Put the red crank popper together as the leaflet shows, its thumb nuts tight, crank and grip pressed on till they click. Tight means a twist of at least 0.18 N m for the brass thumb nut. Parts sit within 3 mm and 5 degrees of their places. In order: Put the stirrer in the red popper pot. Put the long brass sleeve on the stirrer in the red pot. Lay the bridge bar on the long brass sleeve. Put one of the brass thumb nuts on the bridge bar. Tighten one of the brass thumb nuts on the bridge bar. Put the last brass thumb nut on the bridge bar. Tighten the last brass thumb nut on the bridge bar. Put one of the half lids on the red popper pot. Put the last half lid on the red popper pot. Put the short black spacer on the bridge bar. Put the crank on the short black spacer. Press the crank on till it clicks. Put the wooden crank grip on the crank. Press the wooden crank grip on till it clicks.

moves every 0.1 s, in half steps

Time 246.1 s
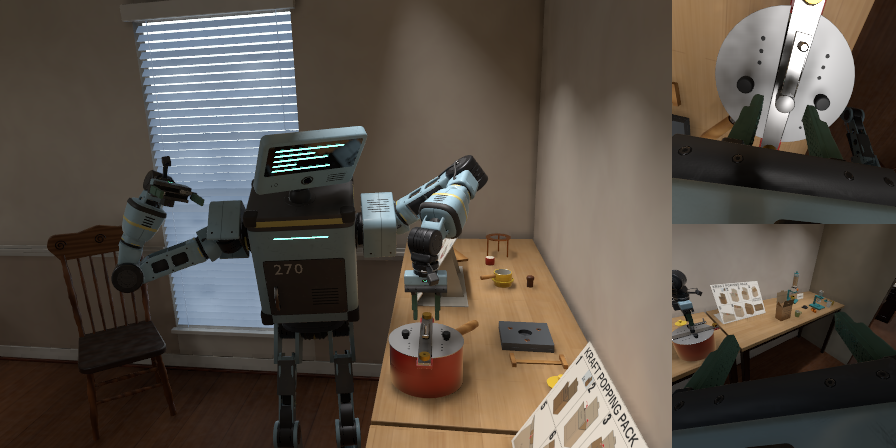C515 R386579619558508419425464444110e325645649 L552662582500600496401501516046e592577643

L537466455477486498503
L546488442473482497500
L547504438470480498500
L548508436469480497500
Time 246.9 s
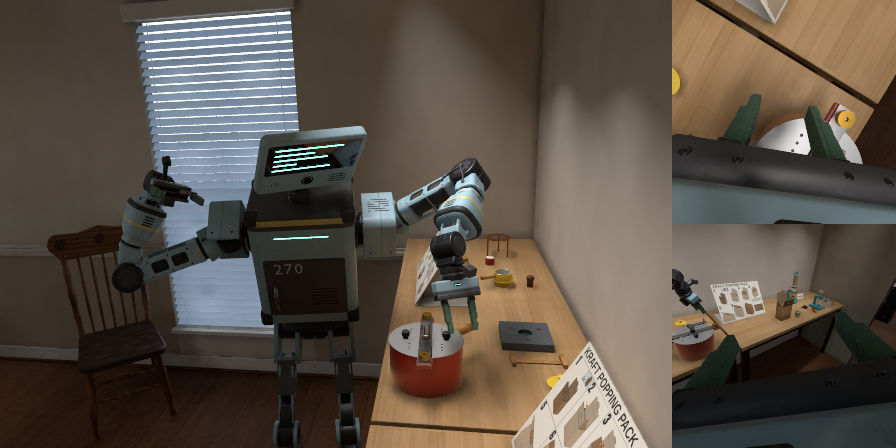C515 R386579619558508419425464444110e325645649 L572662556510589455401504486051e595580646

L551506440469480495500e506518487
L549506439469480497500
L548504441469482497503
L542502449471484496500
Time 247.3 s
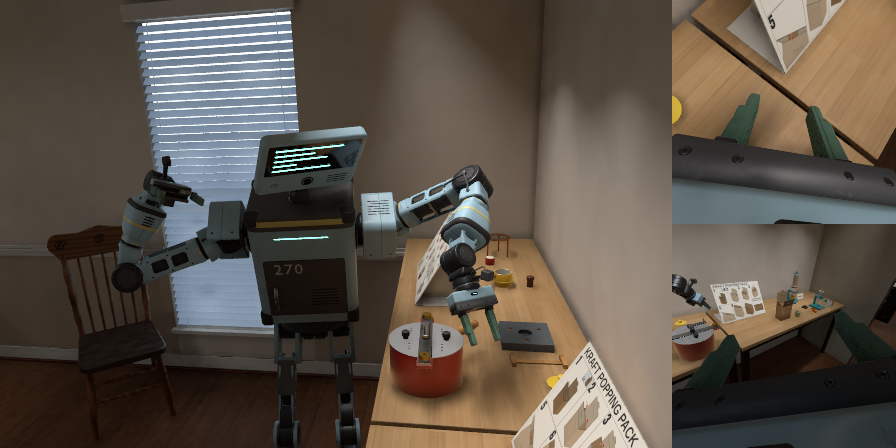C515 R386579619557508419425464444110e325645649 L583663543520576438404502471054e596585642

L533504460477486497500
L519502478487492499500
hold
L501498498
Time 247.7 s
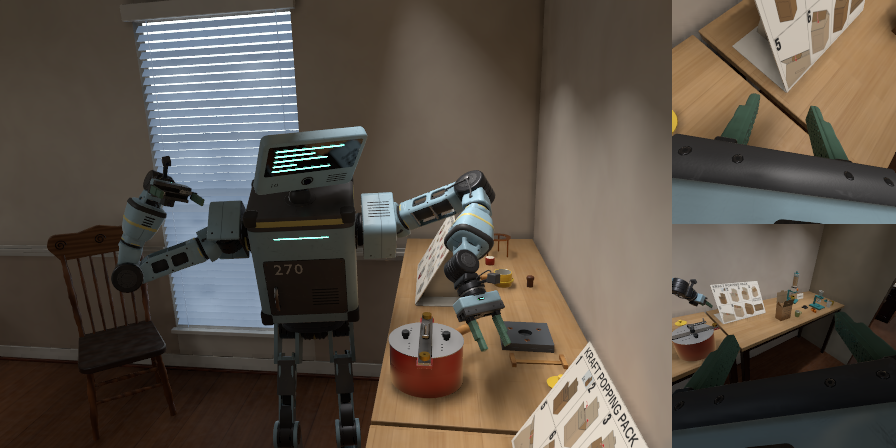C515 R386579619558508419425464444110e325645649 L586663539523571434406500467054e597589640

L500500500
hold
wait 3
B496502503
B490506507
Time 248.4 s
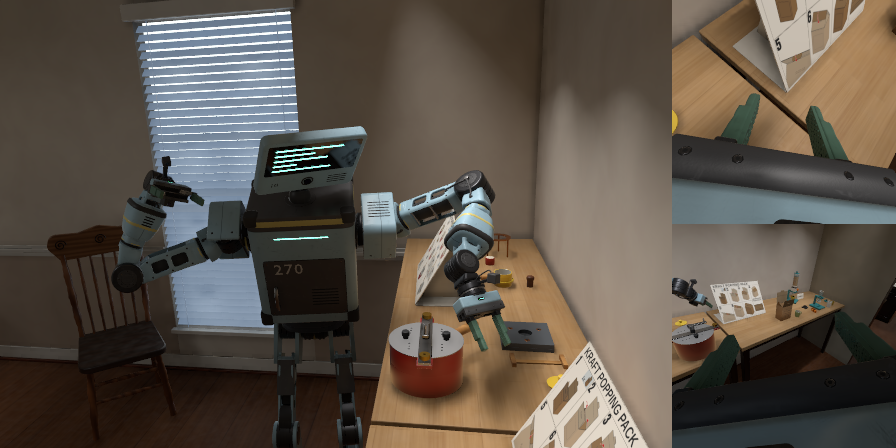C515 R386579619558508419425465444110e325645649 L586663539524571434406500466054e597589641

B483510512
B475513516
B468517521
B462520526
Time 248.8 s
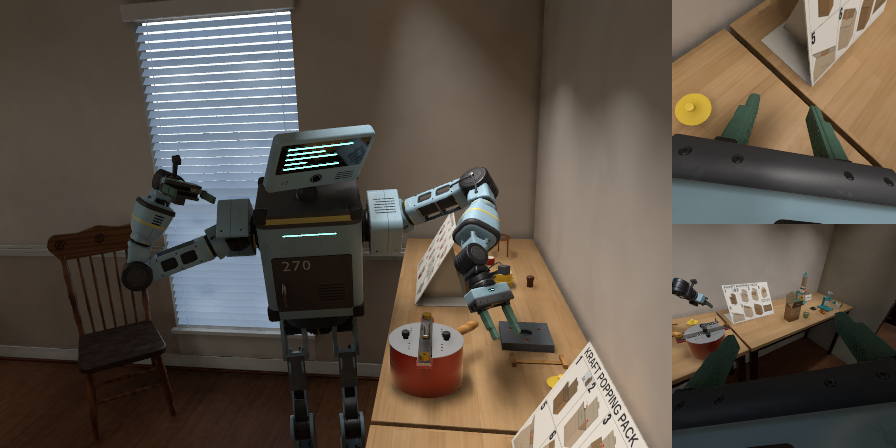C515 R395579625562508422428464440110e333645653 L599663556527571435408500462054e605589658

B457523529
B452525532
B448527535
B444529538
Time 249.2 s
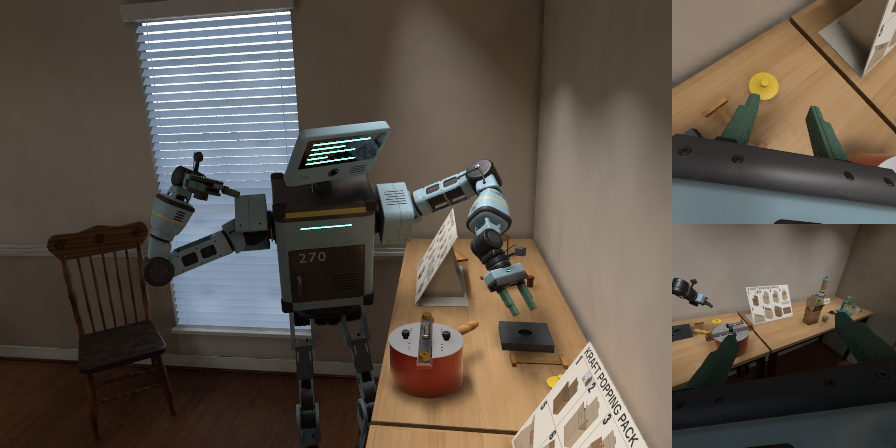C515 R412579640569508428435464433110e347645661 L622664590533571438412500453054e617589692

B441530540
B439531541
B438531541
B438532542
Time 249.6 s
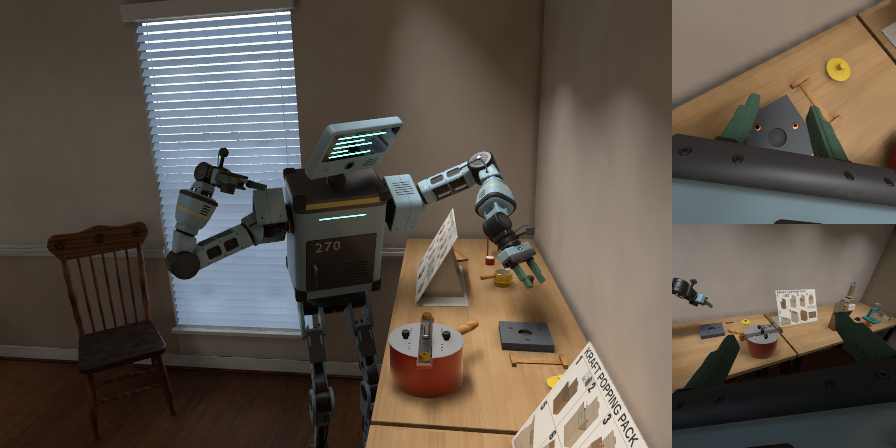C515 R432579661577508437443464426110e364645673 L645663638540571442418500442054e628589738

B439531541
B441530540
B443529538
B446528537
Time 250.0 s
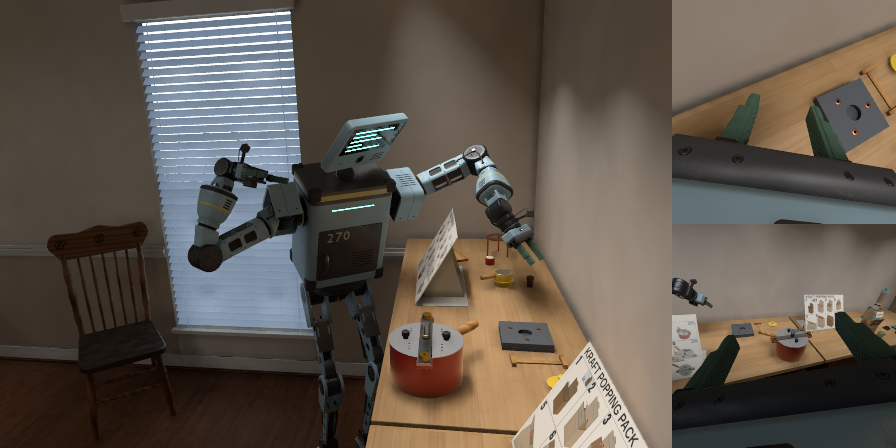C515 R448579683585508447453464419110e379645688 L663663687547571448426500433054e633589785

B450526534
B455524530
B461521526
B467517523
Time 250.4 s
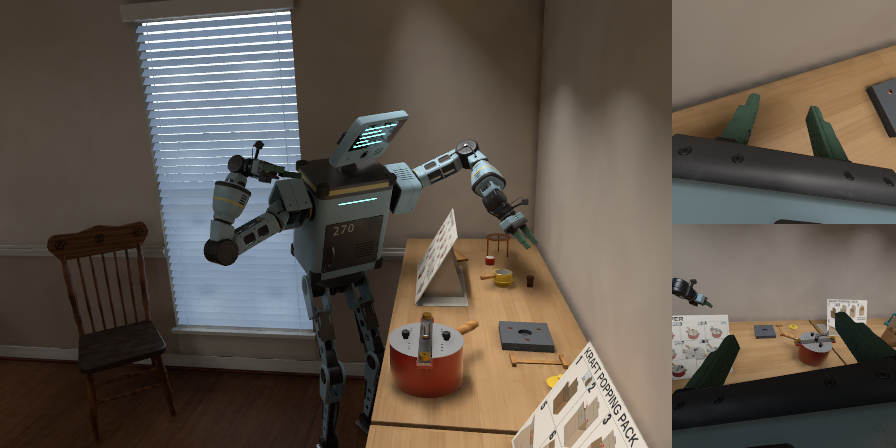C515 R458579703589508455461464415110e390645700 L672663726552571452433500426054e634589820

B473514519
B480511514
B488507508
B495503504
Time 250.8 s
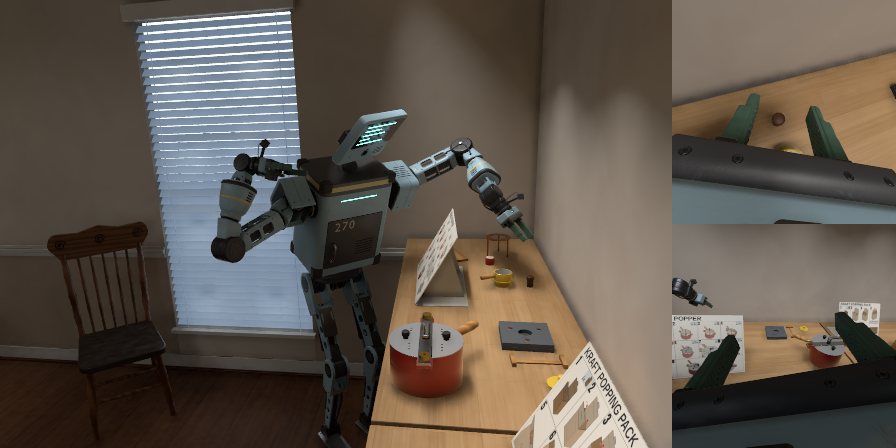C515 R462579712591508459465464414110e394645706 L675663745554571455436500423054e632589837

hold
hold
hold
hold
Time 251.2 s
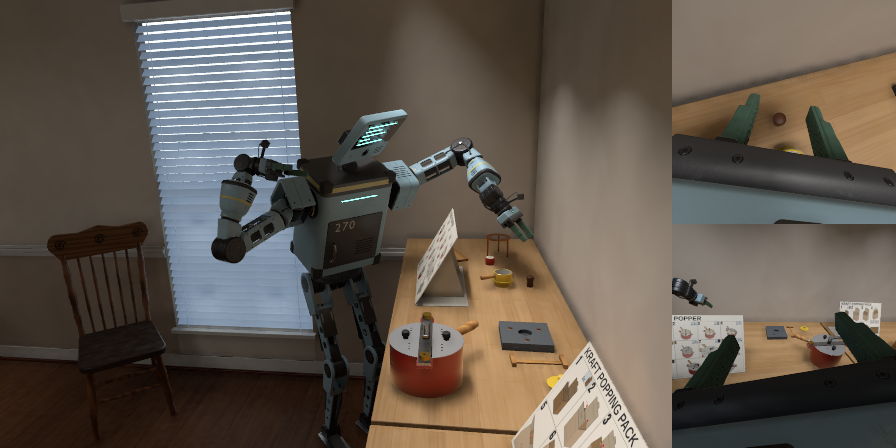C515 R462579710591508460465464413110e394645705 L675663744554571455436500423054e632589837

L500524497
L501552492
L504572488500502500500
L502578486
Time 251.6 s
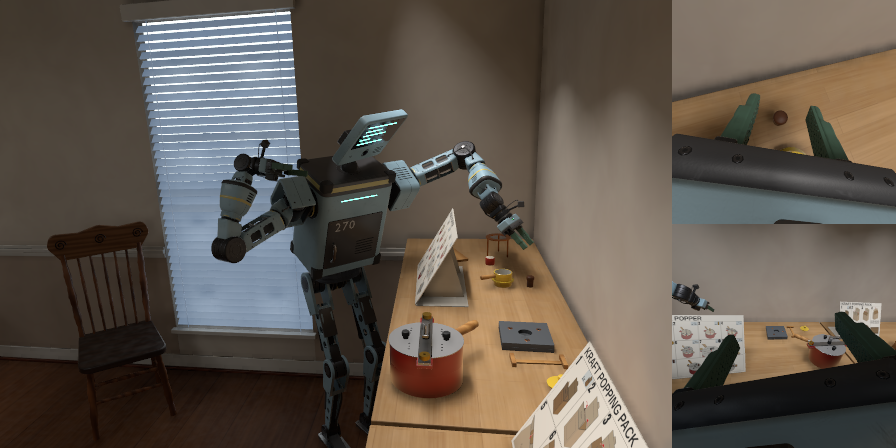C515 R462579711591508460465464413110e394645705 L675673743554571455436500423054e635593834

L502580489499502498500
L499574491
L499562496
L500548497
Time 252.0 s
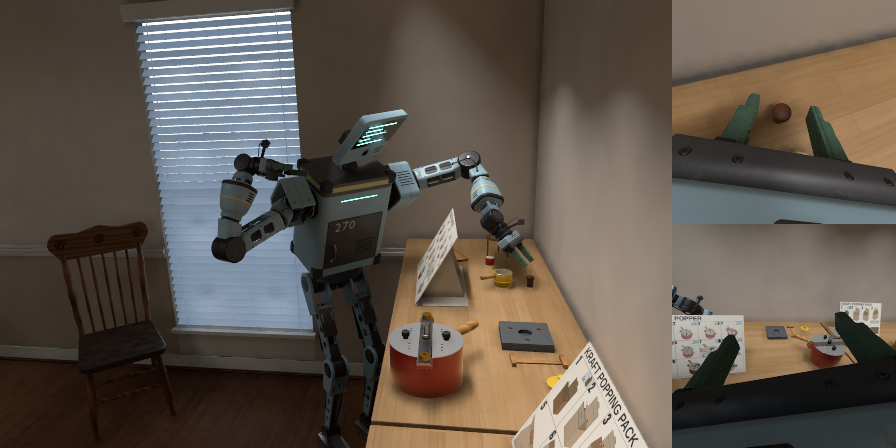C515 R462579711591508460465464413110e394645706 L675689741554571454435500424054e638603828

L502528499
hold
hold
hold
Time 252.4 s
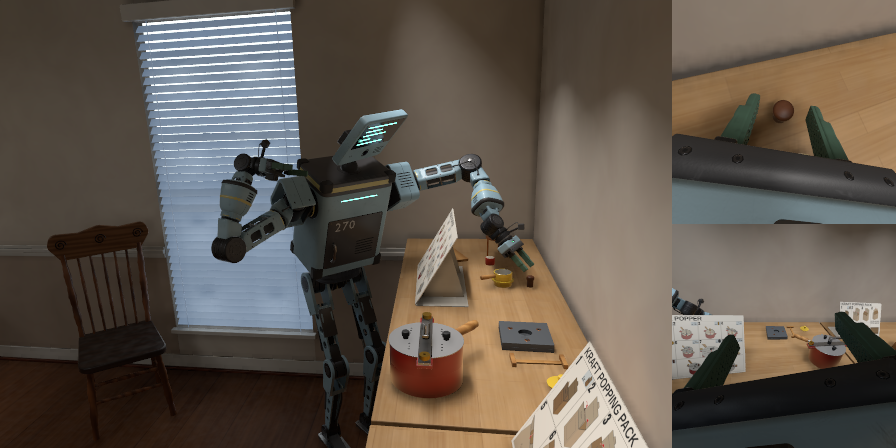C515 R462579711591508460465464413110e394645706 L675693741554571454435500424054e638605827

L506516488
L514530478
L513536484
L505534494500502500500
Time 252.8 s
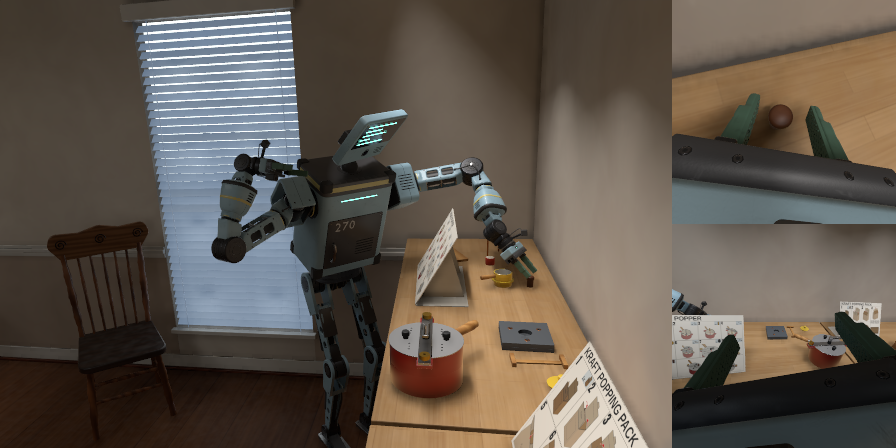C515 R463579711591508460465464413110e394645706 L677699738554571454435500424054e638608821

L502534499e501518484
L500530500
L500518500
hold
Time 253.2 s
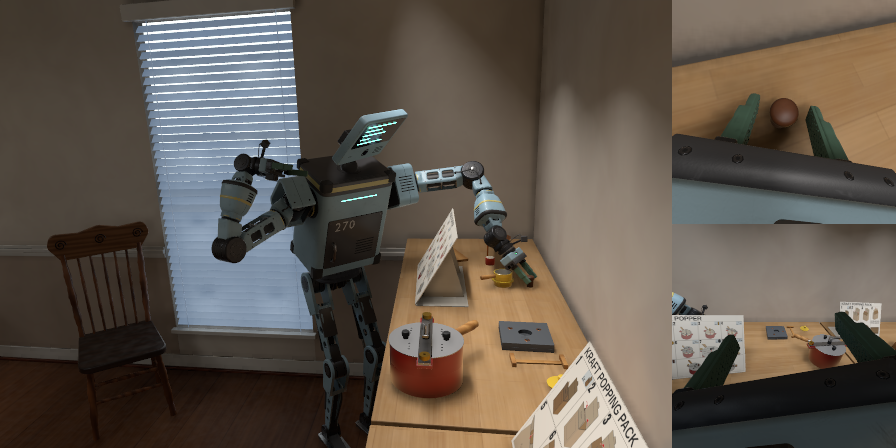C515 R463579711591508460465464413110e394645706 L677704738553571454435500424054e639612819

L500500500
hold
L500500500500500500460
L500500500500500500460
L500500500500500500460
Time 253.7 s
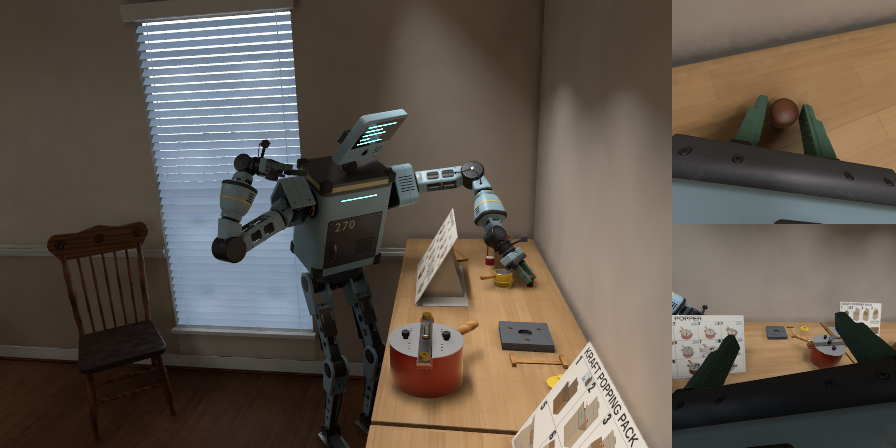C515 R462579711591508460465464413110e394645706 L677704738553571454435500424031e639612819

L500500500500500500463
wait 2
L500498500
L500482500
L500466500
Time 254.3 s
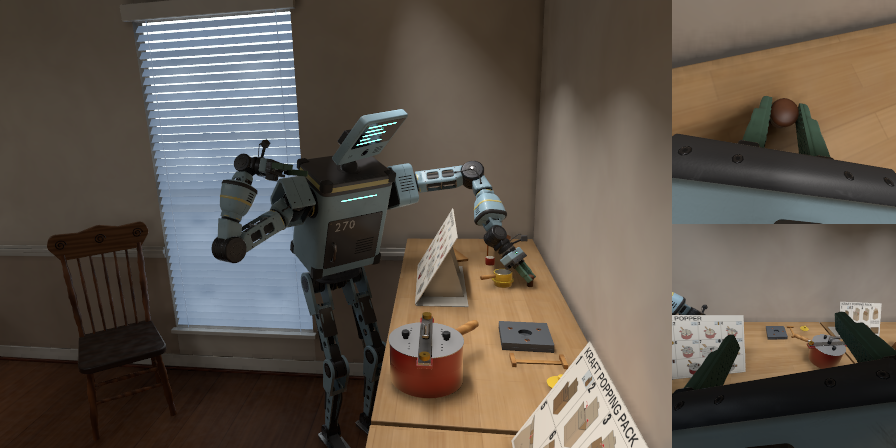C515 R463579711591508460465464413110e394645706 L677703738553571454435500424028e639611820

L498460501
L498464501
L500478500
hold
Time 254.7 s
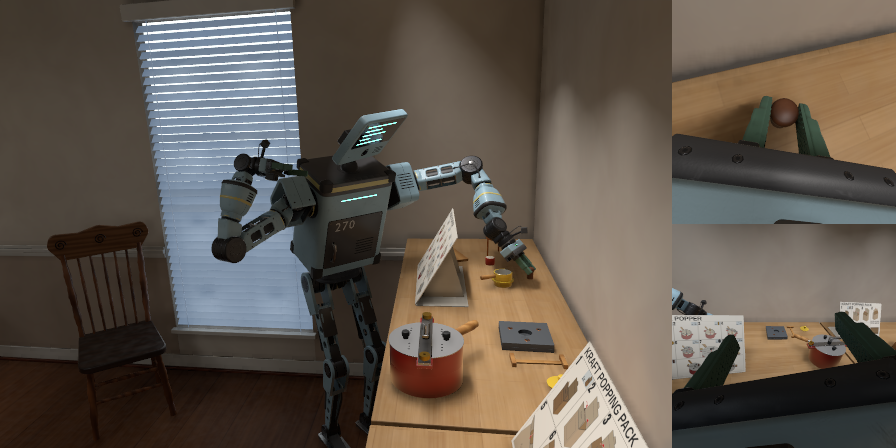C515 R462579711591508460465464413110e394645706 L677695738553571454435500424028e638606822

hold
hold
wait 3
L502500499
hold
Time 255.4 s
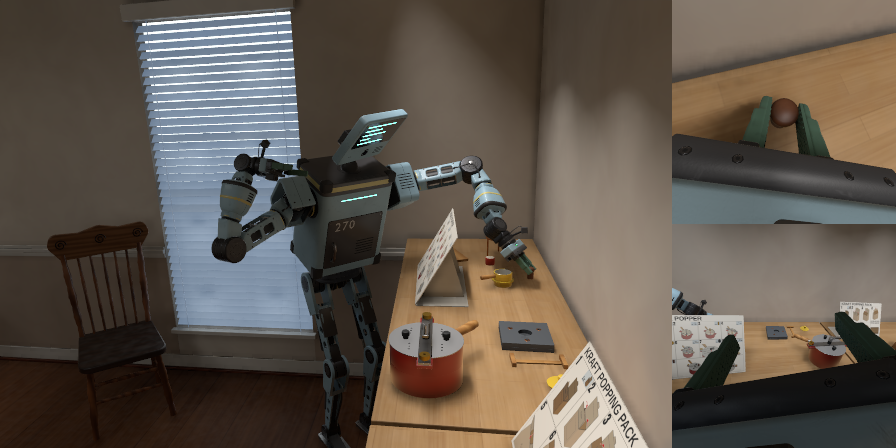C515 R462579711591508460465464413110e394645705 L677696738553571454435500424028e638606822

hold
hold
L500470500
L498438501e492456513
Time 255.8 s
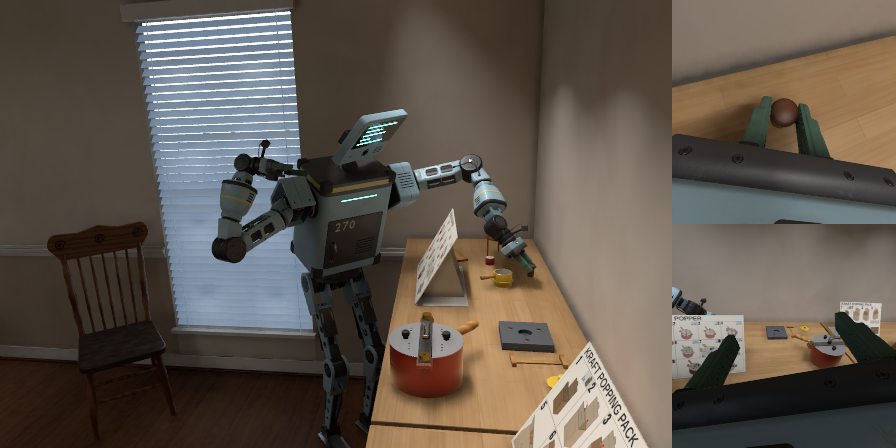C515 R463579711591508460465464413110e394645706 L678691738554571454435500424028e638605823

L498416501
L497408500
L500406500
L500402500e474436518
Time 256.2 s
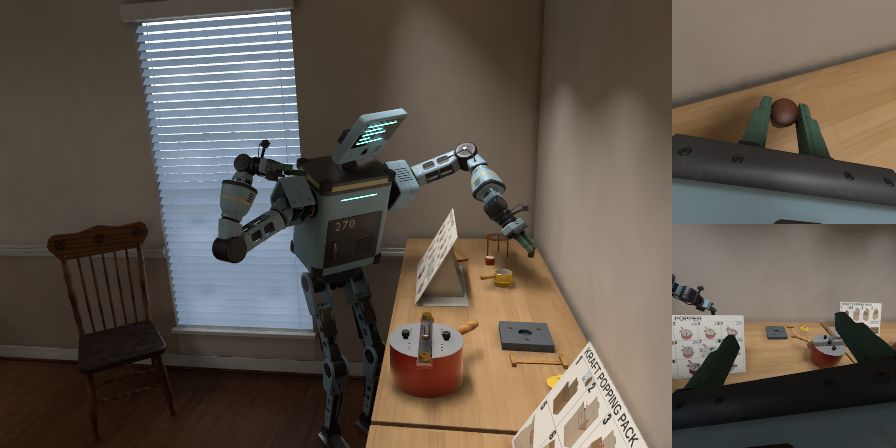C515 R463579711591508460465464413110e395645705 L677671738554571454435500424028e634593828

L500402500
L498402501
L496400498
L491410491
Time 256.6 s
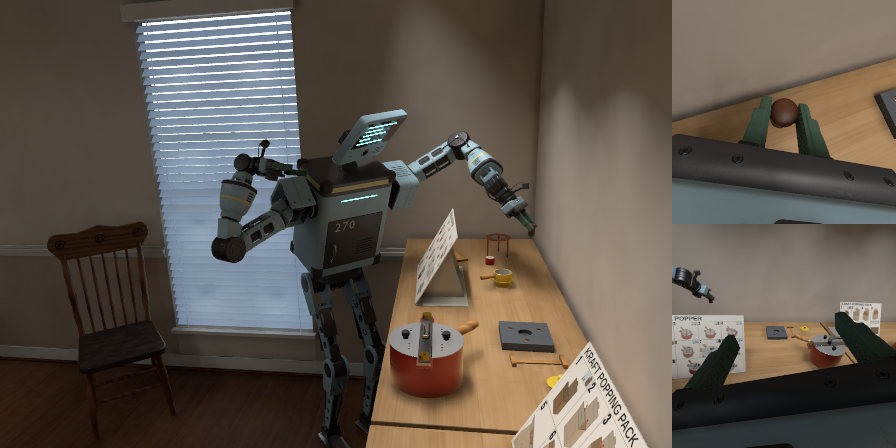C515 R462579711591508460465464413110e394645706 L677649738554571454435500424028e629581832

L472428471500504500500
L453450450499508498500
L449476445499510498500e495492472
L455492453497508500500e504506478
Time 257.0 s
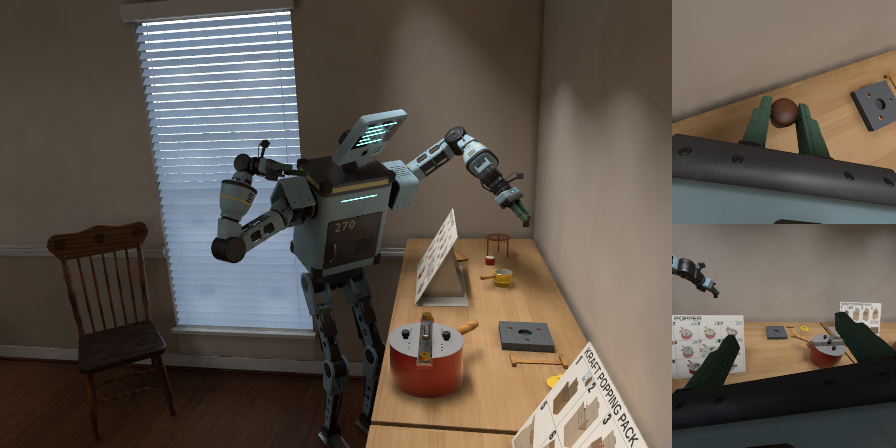C515 R462579711591508460465464413110e394645706 L667640728551570450431500428028e625575828

L477500474e504506488
L493500493500502500500
hold
hold
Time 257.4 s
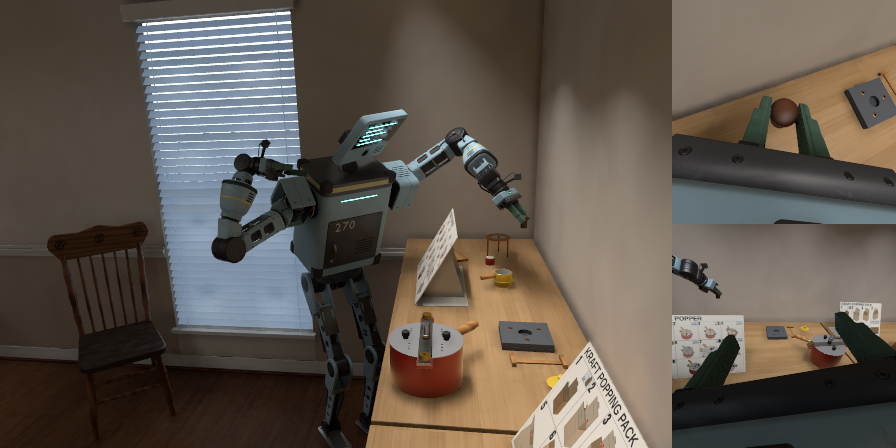C515 R462579711591508460465464413110e394645705 L665640726551570450430500429028e625576826

B501499499
B505497494
B512494483
B520490471
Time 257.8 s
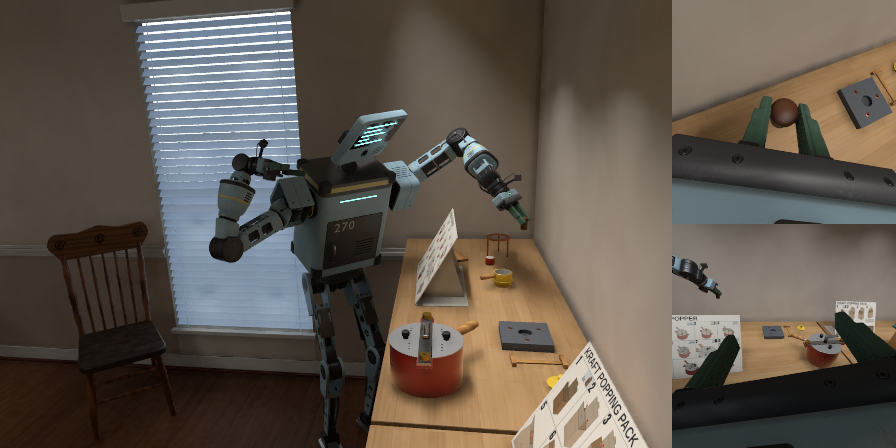C515 R459579709590508457462464415110e392645705 L662640717549570447427500431028e626576821

B528485459
B536481449
B541478440
B545475434
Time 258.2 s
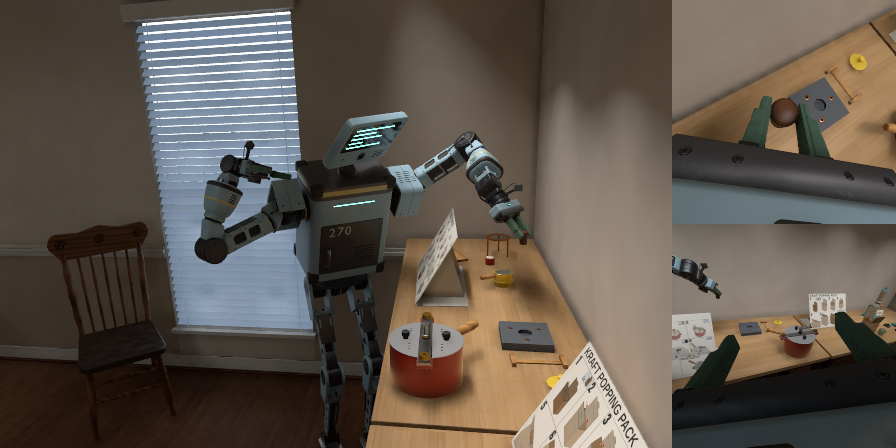C515 R444579697581508442448464422110e378645705 L646640672540570440417500444028e627576784

B549472429
B551471426
B551470424
B550471425
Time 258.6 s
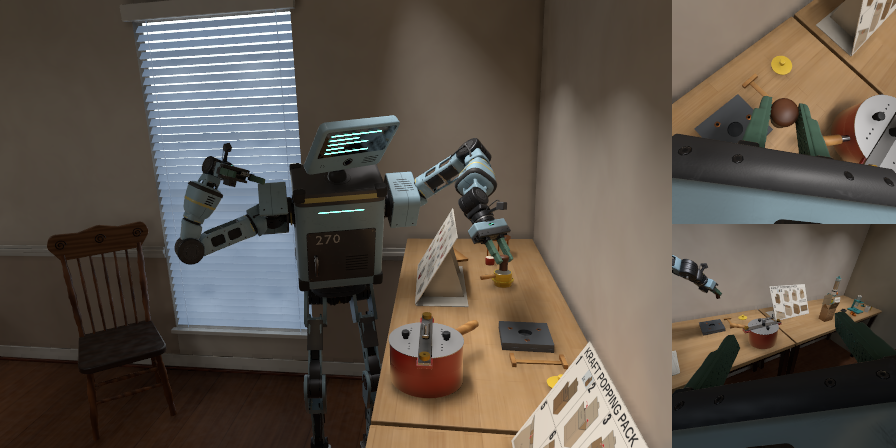C515 R419579686566508425432464436110e358645709 L610641615525570433406500465028e617576730

B549472428
B546474433
B541477439
B535481448
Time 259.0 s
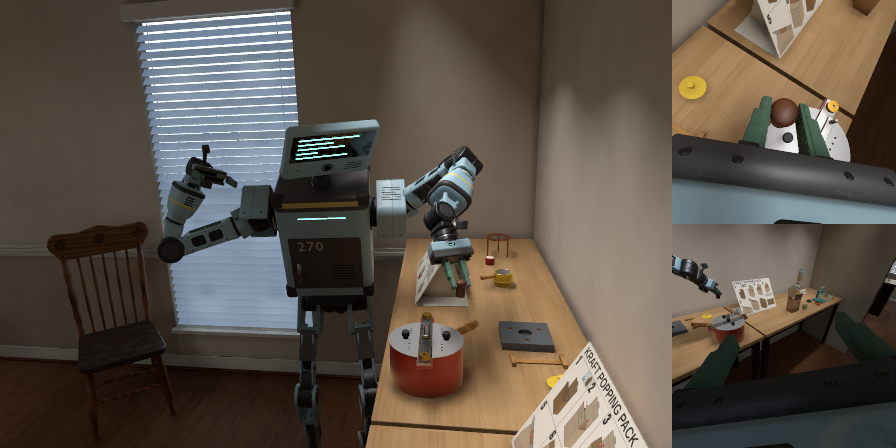C515 R396579681550508414421465451110e340645717 L569641574512570430401500484028e598576683

B529485458
B522489469
B513493480
hold
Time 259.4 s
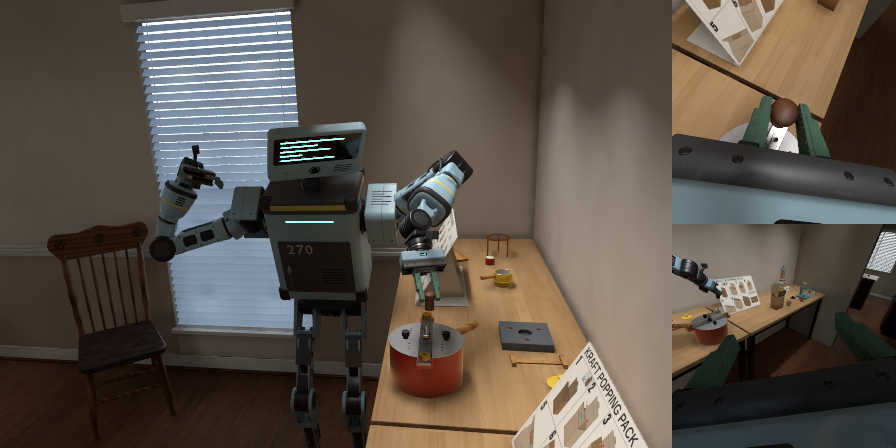C515 R386579681543508410417465458110e332645722 L549640559506570429400500492028e586576662

hold
hold
hold
hold
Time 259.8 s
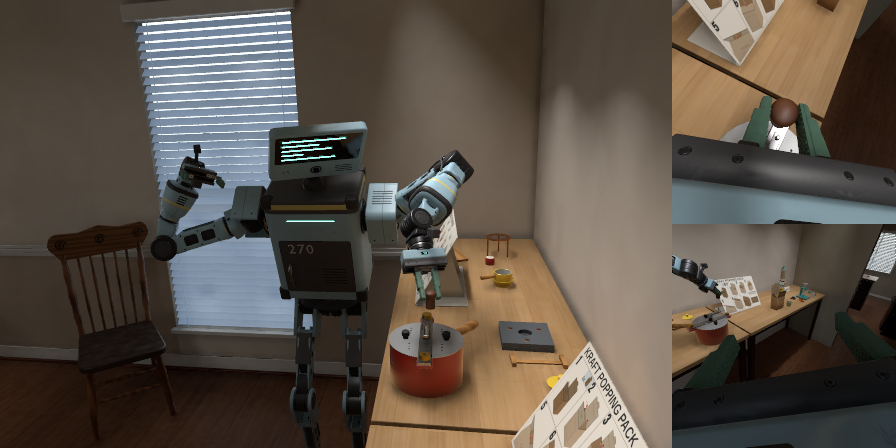C515 R387579682543508410417464457110e332645722 L551640561505570429400500492028e586576663

hold
hold
hold
hold
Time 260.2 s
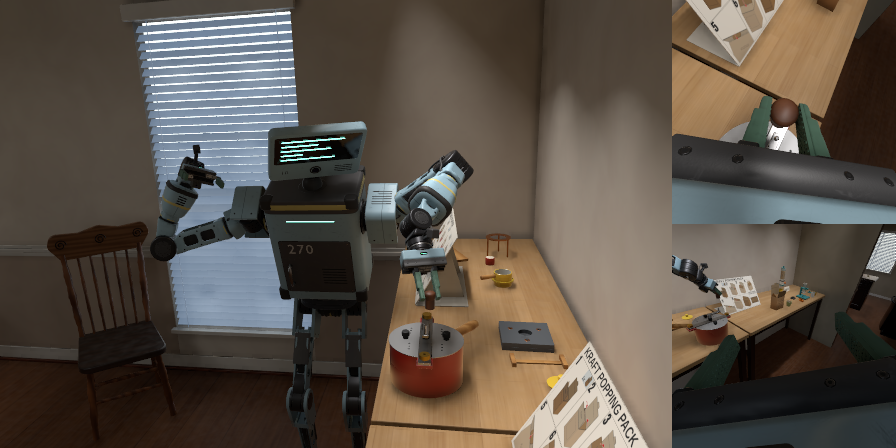C515 R387579682543508410417464457110e332645722 L550640561506570429400500492028e586576662

hold
L492520500
L485540500
L490550499
